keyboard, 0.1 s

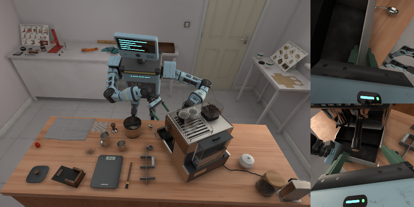R 85 879 880, 61 61 -50, -63 0 -78, 110. L 188 1041 922, -52 79 -32, -42 9 90, 24. Base. Camera 1075, 2 66 75, 100 -3 0

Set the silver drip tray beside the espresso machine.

L> r3 x24
